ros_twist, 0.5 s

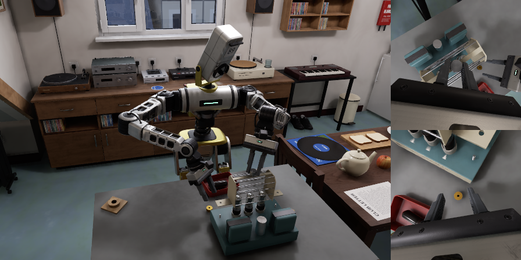R 539 -112 91, 36 34 -87, 69 -73 0, 50. L 630 19 251, 37 -33 -87, -67 -74 -1, 25. Base. Camera 1403 -371 856, -86 20 -47, 21 98 1

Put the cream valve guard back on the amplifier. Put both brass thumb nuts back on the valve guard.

right_twist: {linear: {x: -0.001, y: 0.001, z: -0.039}, angular: {x: 0.00, y: -0.02, z: -0.01}}
right_gripper: {position: 0.050}
left_twist: {linear: {x: -0.002, y: 0.000, z: -0.087}, angular: {x: 0.00, y: 0.00, z: 0.00}}
left_gripper: {position: 0.000}
cmd_vel: {linear: {x: 0.000, y: 0.000}, angular: {z: 0.000}}
